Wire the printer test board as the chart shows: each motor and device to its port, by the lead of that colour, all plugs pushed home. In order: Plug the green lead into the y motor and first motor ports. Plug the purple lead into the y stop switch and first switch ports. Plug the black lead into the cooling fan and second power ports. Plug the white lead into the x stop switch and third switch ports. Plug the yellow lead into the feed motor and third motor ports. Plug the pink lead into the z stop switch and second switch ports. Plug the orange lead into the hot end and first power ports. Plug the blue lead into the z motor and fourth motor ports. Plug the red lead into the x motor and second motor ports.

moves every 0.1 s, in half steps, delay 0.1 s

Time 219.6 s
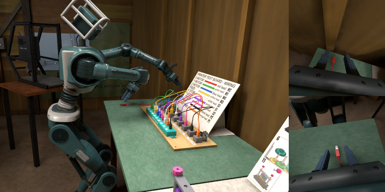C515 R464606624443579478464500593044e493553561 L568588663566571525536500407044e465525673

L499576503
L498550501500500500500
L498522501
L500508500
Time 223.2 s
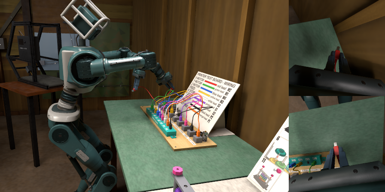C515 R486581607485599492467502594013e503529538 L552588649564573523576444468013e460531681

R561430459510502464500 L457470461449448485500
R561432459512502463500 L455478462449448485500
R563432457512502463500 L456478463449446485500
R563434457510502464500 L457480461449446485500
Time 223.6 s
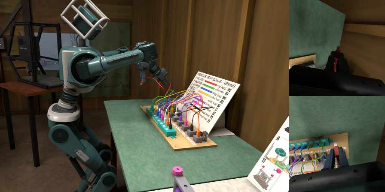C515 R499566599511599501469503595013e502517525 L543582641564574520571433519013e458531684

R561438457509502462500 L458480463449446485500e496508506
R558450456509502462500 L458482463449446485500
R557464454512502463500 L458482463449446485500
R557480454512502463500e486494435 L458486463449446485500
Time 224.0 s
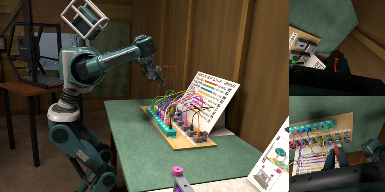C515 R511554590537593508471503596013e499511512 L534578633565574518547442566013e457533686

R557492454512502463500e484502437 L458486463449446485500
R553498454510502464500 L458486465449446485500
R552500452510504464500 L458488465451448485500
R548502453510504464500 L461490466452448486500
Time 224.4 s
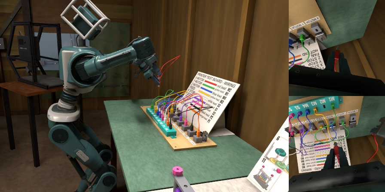C515 R523553580560579514474503596013e496512499 L525575625567572517510468594013e458537685

R544502457511502468500 L464490469456452487500
R532502466508500476500 L472492477466464490500e508512493
R519502478504500483500e490510474 L482496486477476492500
R509500490 L492498495488488496500
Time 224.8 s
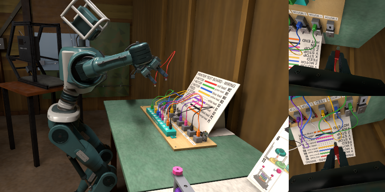C515 R531553572575564518476501597013e493517487 L518573620568571517479496598013e460542682

hold
R502502499500502500500
hold
hold
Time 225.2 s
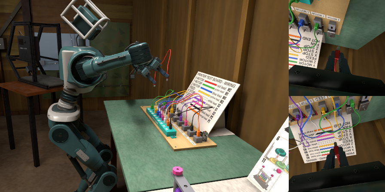C515 R532553571577562518476501597013e493517486 L517573619568571517476500597013e460542682

hold
hold
hold
B499499500
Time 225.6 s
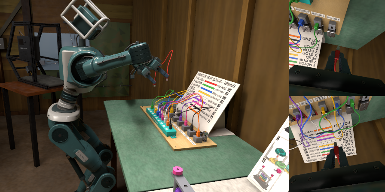C515 R532553571577562518477501597013e493517486 L517573619568571517476500597013e460542682

B491497500
B477492501
B462488502
B452484502
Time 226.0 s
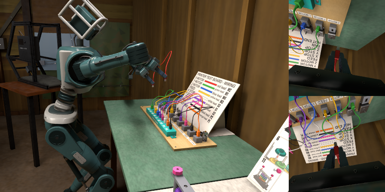C515 R527553568576562518476502597013e489517484 L513573616568571517476500597013e457542680

B447482502
B449482503
B458486502
B472491501
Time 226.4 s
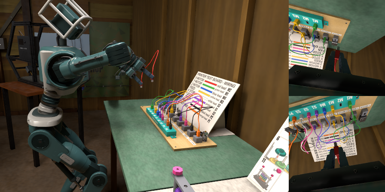C515 R508553557577562518476501597013e472517473 L493573605568571518475500597013e437542668

B488496501
L503502501
hold
hold
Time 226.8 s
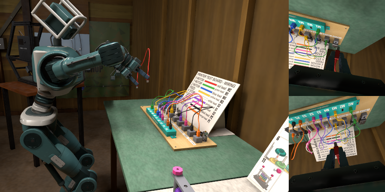C515 R504553554576562519475501597013e465517469 L488573602568571518475500597013e430542664

hold
hold
hold
R500512500 L497518499
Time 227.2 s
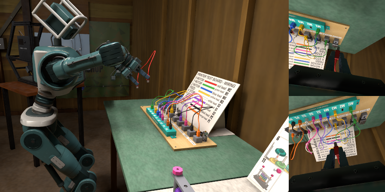C515 R504553555576562518475501597013e466517469 L489573602568571518475500597013e431542664

R500528500 L497542497
R500554500 L501570497
R500572500 L513586499
R500582500500498500500e511536502 L537584507e500538494
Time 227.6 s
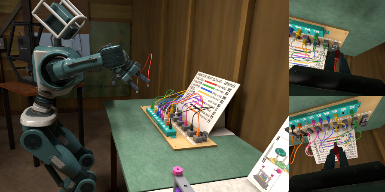C515 R504561554576562518476501597013e467520469 L489583602568571518475500597013e431546664

R500578500e510534505 L559570514e502526493
R498560501e508528503 L576546520e505514490
R498542501e506522504 L586528523e509508486
R500520500 L586512523e514498482
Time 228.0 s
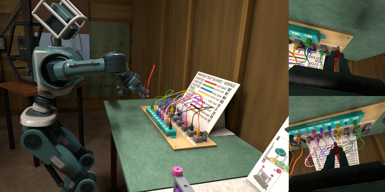C515 R504575555576562519475501597013e469527470 L502596605568571518475500597013e431552662

L583504521499500498500
L579500521
L573500517
L563498514
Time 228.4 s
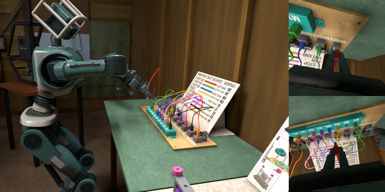C515 R504577555576562519475501597013e469528470 L519598610568571518475500597013e434553658

L552496512
L538496509
L524496506
L510496503
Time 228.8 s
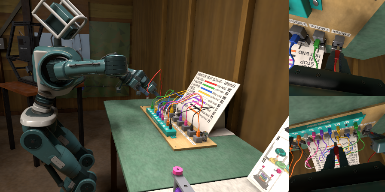C515 R504577555576562519475501597013e469528470 L528597612568571518475500597013e437553654

hold
hold
hold
hold
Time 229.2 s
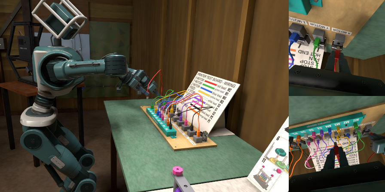C515 R504577555576562519475501597013e469528470 L529597612569571518475500597013e437553654

hold
L502506499
L504512500
L503516501
L503516501e501500497
L500516500
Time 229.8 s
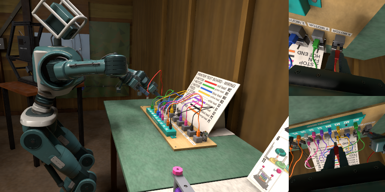C515 R504577555576562519475501597013e469528470 L530599612569571518475500597013e437554653

L500512500
L500512500
L500510500
hold
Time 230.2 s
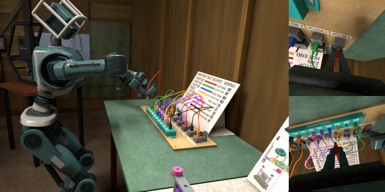C515 R504577554576562519475501597013e469528470 L530601612569570518475500597013e437554653

hold
hold
L503514501500500500500
L503522501499500498500
L504524500500500500500
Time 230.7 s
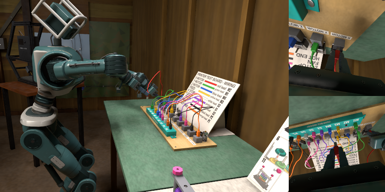C515 R504577554576562519475501597013e469528470 L530602612569570518475500597013e437554653

L504526500499500503500
L507526502498500507500
L507524502497500510500
L507516502497500510500
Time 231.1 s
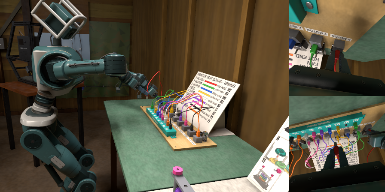C515 R503576554576562519475501597013e469528470 L530604612569570518475500597013e437556652

L504514500497500508500
L502508499500500500500
L499500498502500493500
L499498498
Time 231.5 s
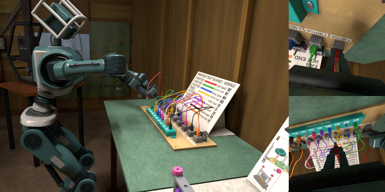C515 R504577555576562519475501597013e469528470 L530604612567573517475500597013e438555652

hold
hold
hold
L500498500499500498513
hold
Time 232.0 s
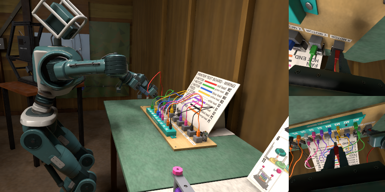C515 R504577555576562519475501597013e469528470 L530604612568571518474500597013e437555652

hold
hold
hold
L497500499
L497498499
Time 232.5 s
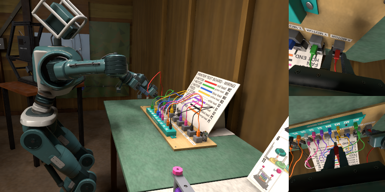C515 R504577555576562519475501597013e469528470 L530603612569570518475501597026e437556652

L490486497
L479472495
R501502497 L463456493e493472522
R502502493 L451442489
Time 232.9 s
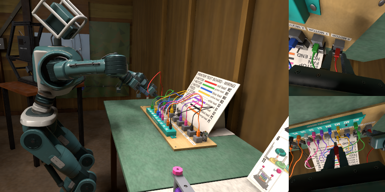C515 R504577555576562519475501597013e469528470 L527601611569570518474501597026e436554654

R504512494 L436430484
R505522502502500499500 L426428479
R503534531 L415436479
R499542565 L408446478e487470522
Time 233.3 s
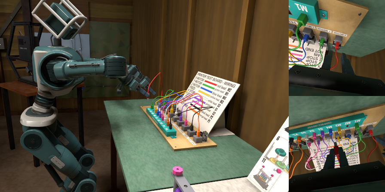C515 R505579554576562519475501597013e469530470 L515587608569570517475501597026e434548660

R507546579e534522583 L404456486
R523544570e526522572 L406464496
R538542548e515522550 L424466525
R545540528e508524525 L445468558
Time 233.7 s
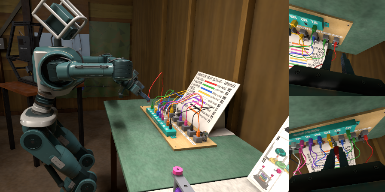C515 R507588568576562519475501597013e475535485 L495578605569570518475501597026e430542665

R541534512e503516514 L469470574
R527522504 L487472572
R513510501 L501478547500502500500
R504506500500498500500 L509488518
